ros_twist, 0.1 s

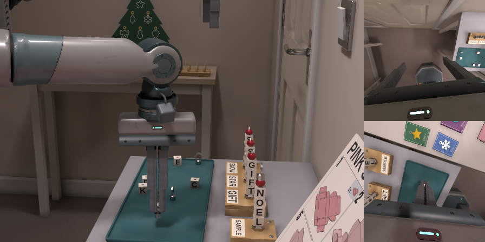R 517 -597 53, 0 0 -100, -100 3 0, 3. L 690 -4 314, 0 0 -100, 0 -100 0, 128. Camera 485 -1440 468, 8 95 -29, 100 -9 0

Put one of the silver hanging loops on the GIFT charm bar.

right_twist: {linear: {x: 0.183, y: 0.078, z: 0.123}, angular: {x: 0.00, y: 0.01, z: 0.31}}
right_gripper: {position: 0.000}
left_twist: {linear: {x: 0.000, y: 0.000, z: 0.000}, angular: {x: 0.00, y: 0.00, z: 0.00}}
left_gripper: {position: 0.128}
